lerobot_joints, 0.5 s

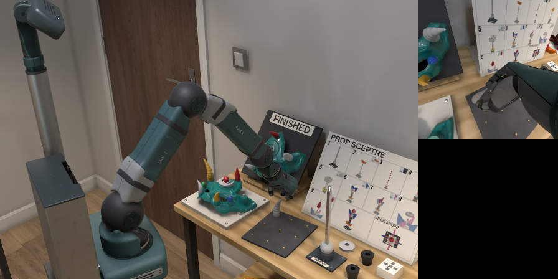R joints -8 36 106 8 50, 632 117 883, 0 46 -89, 82 -50 -27, 25, tips 15 19 124, 15 74 125, 6 43 74. Torso joints 613. Base. Camera -229 -1191 1906, 38 81 -46, 89 -45 -6
{"j1.pos": -8.0, "j2.pos": 35.8, "j3.pos": 106.5, "j4.pos": 7.9, "j5.pos": 49.8, "grip.pos": 26, "thumb_x.pos": 15.2, "thumb_y.pos": 19.1, "thumb_z.pos": 124.2, "index_x.pos": 15.5, "index_y.pos": 74.3, "index_z.pos": 125.0, "middle_x.pos": 6.1, "middle_y.pos": 43.4, "middle_z.pos": 73.9, "t1.pos": 612.6, "forward.pos": 0.0, "left.pos": 0.0, "turn_left.pos": 0.0}

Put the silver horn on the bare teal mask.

{"j1.pos": -9.3, "j2.pos": 42.6, "j3.pos": 105.4, "j4.pos": 1.8, "j5.pos": 50.1, "grip.pos": 24, "thumb_x.pos": 15.2, "thumb_y.pos": 21.5, "thumb_z.pos": 124.2, "index_x.pos": 15.5, "index_y.pos": 72.3, "index_z.pos": 125.0, "middle_x.pos": 6.1, "middle_y.pos": 43.4, "middle_z.pos": 74.0, "t1.pos": 612.6, "forward.pos": 0.1, "left.pos": 0.0, "turn_left.pos": 0.0}
